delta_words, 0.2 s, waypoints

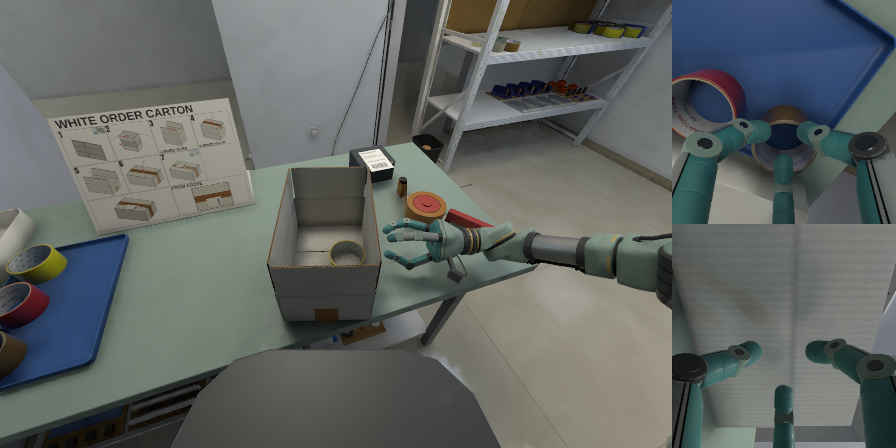R 122 448 381, -100 0 1, 1 -87 50, 44, tips 0 -30 147, 26 15 146, -26 15 147. L -610 448 193, 0 100 0, 97 0 -25, 28, tips 0 22 147, 19 -10 147, -19 -12 147. Base. Head 0 46. Camera 551, 0 72 69, 100 0 0

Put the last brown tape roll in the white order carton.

R right 0 tipaway 0 open 1t500500500i500500500m500500500 L right 1 down 41 away 1 close 7t500499499i499500499m501502499 B500500500 E501500
